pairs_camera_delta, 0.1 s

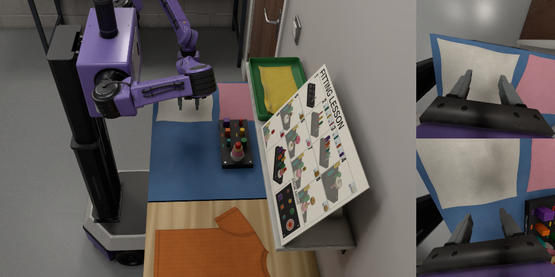R -83 -139 1807, -1 67 74, 100 -2 2, 60. L -87 -291 1938, 0 66 75, 100 -2 2, 59. Base. Camera 1367, 2 -66 -75

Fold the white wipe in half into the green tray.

R: position x=-15 y=+13 z=+40 rotation rx=+0.1 ry=-0.1 rz=+0.5 | L: position x=-14 y=+13 z=+40 rotation rx=+0.0 ry=-0.1 rz=+0.5 | base forward=+0 left=+0 turn_left=+0.0
